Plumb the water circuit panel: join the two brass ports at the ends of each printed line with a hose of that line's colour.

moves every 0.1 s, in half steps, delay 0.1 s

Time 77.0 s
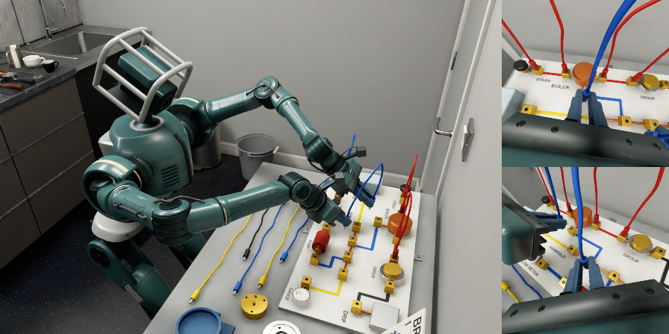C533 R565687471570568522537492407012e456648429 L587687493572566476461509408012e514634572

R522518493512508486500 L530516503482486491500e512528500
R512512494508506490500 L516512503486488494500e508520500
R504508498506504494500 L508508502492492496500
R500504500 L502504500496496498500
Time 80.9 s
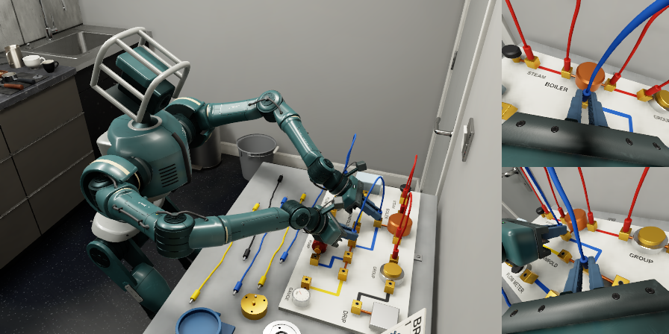C533 R569698471579556526531500405012e458658428 L592697493579557477472500404012e517646569

R498558490 L502550500
R500552492495500516500 L502544500
R500540494496500512500 L502534500502500510500
R500528496498500508500 L502524500502500506500
R498514498498500504500 L500512500500500504500
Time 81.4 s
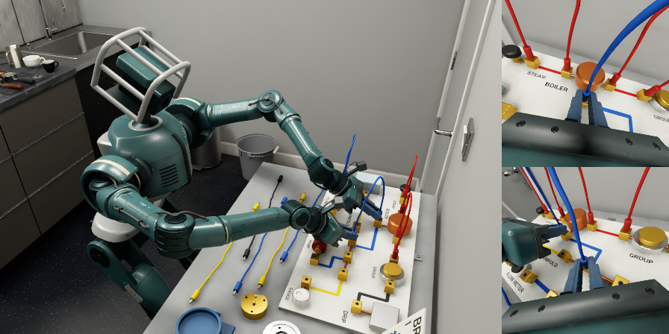C533 R569698471579556526531500405012e457658428 L592697493579557477472500404012e517645570

R500502500500500502500 L500502500
R500496502500500500500 L500496500498500502500
R500490502 L500492500
hold
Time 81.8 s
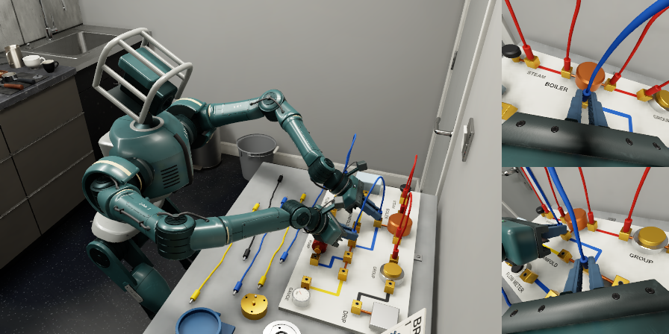C533 R569698471579556526531500405012e457657428 L592697493578557477472499404012e517645570

hold
R498498500500500500500 L498498500500500500500
hold
hold
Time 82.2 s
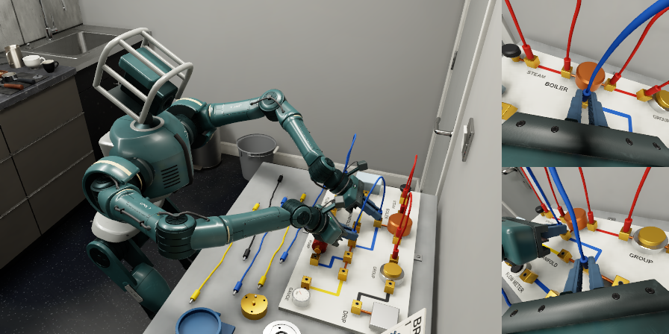C533 R569698471578557525531499405012e457657428 L592697493578558477472499404012e517644570

hold
R498494502500500498512 L500496502500500498512
R500492502502500496500 L500494502498500498500
hold
R498508498500500502500 L500506500
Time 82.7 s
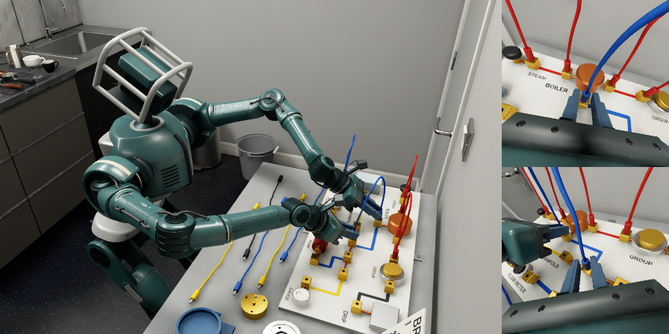C533 R569696471579555526531499405024e457657428 L592696493579557476472499404024e517644571

R494504498498498504500 L494504502504502502500
R486496496494496506500 L486496504508506504500
R476486493490494510500 L476484507514512506500
R468480495486490514500 L468478513518516511500
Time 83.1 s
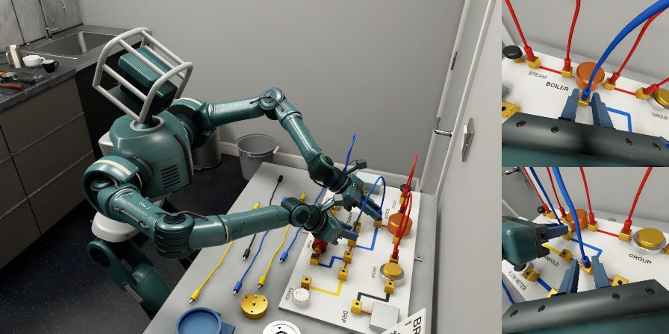C533 R567696470577559525533498406024e456655427 L590696493577560476469502405024e517642573

R466474501481488517500 L462472515522518513500
R464470505479488521500 L457470517526520513500
R460468511479486521500 L451470518528522513500
R458468515479486521500 L445470520528524515500
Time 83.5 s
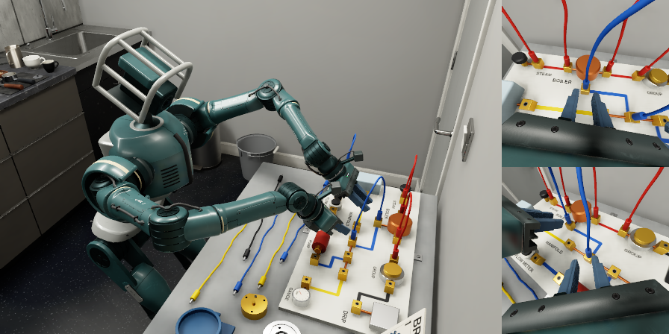C533 R561691470567570523540491409024e455650427 L583690496569569477457512411024e516637577

R449472518479486521500 L435472528526522515500
R439474522479488519500 L423474534526522513500
R429480524479488519500 L413478539526520513500e481462537
R423486522481488519500 L409484545524520513500e479462539
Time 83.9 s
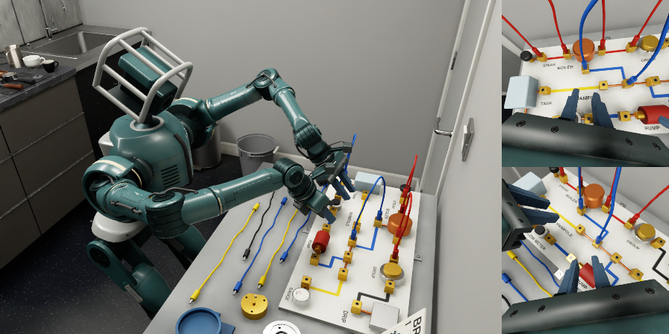C533 R550684474554583517551485415024e454642429 L569684502557580480441523423024e514630583

R419494517481488519500 L408494553524520513500
R420498513481488517500e476466499 L408498557524518513500
R418500511483488517500 L410500561524518513500
R416500507483488519500 L412500563524518513500
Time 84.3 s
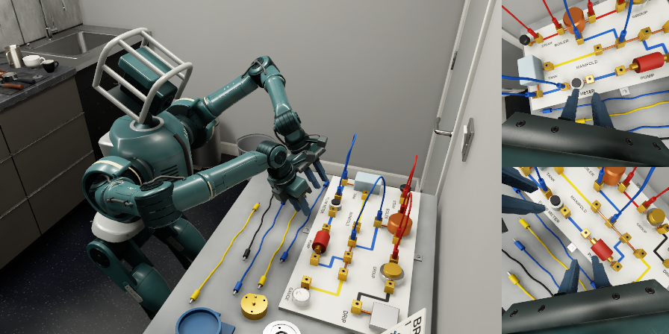C533 R531682479539592508562480424024e448633429 L546682514546588488426530439024e509622595

R416502505481490519500 L414502567524518513500
R418502501481488519500 L418504569524520513500
R420504497479488519500 L424506570526520513500e483488541
R426506492479488521500 L434508570528520515500e485492534
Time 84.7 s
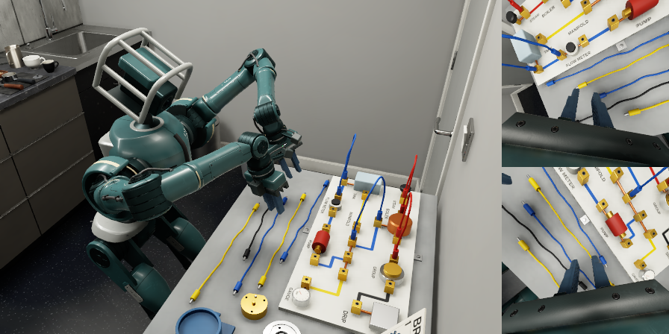C533 R513682480526597498571480432024e443629428 L528682529537593497416532457024e505620605

R436510486479486521500 L452510567528522515500e491500530
R453512479479486521500 L472512559528522515500
R467516473479486521500 L490518550528522515500
R479518469479486521500 L505520544528522515500
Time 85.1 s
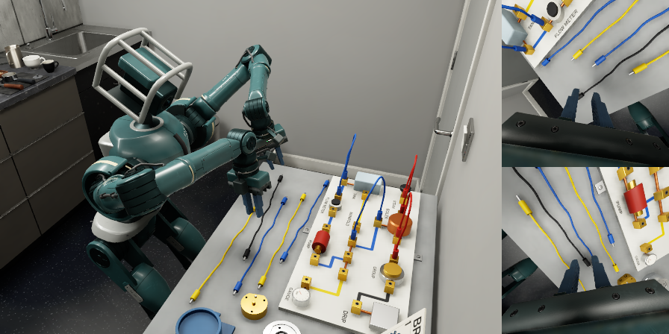C533 R501684477514598486579481442024e442627429 L519684541529595509408530476024e504620610

R485522468479486523500 L513522540528522515500
R487524468477486521500 L515524536528522515500
R489526470477488521500e519498517 L513528534528522515500
R489526474479488521500e521498519 L513528532528524513500
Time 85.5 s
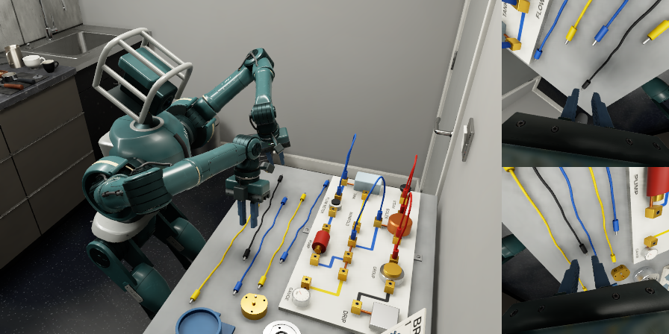C533 R496689469499595469588487455024e446628432 L521689551520594527402521500024e507624609

R491528478479486521500 L511530526528524513500
R493530480479486519500 L509532520528522513500
R494530486479488519500 L506532514526520513500
R496526492481488517500 L504528510522518511500
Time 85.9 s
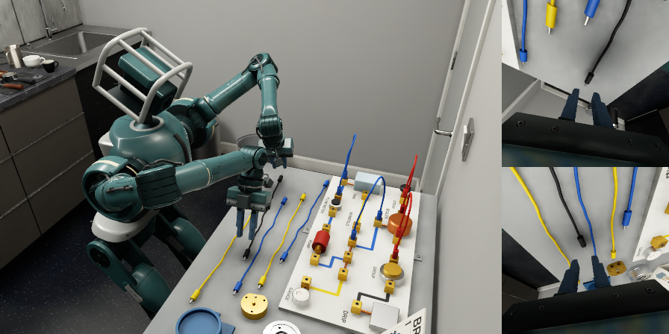C533 R495695464488588454593495465024e452629436 L523696556516589543402509520024e511627604

R498520496488492514500 L502520506516514508500
R500514498492494508500 L500512502510510506500
L500506500
hold
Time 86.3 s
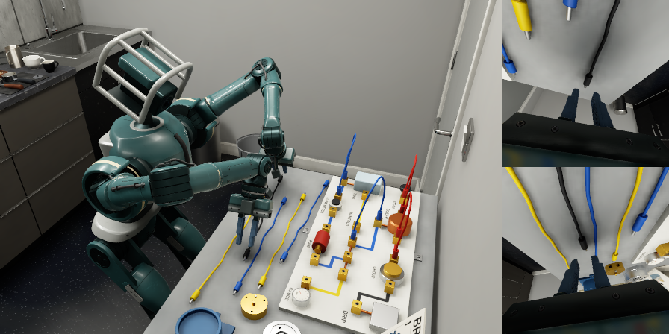C533 R494699464483582445596500471024e456630440 L524700557515585550404500530024e512629600

hold
hold
hold
R502506502500500500497 L500508500502500500500
R504514506 L500516500
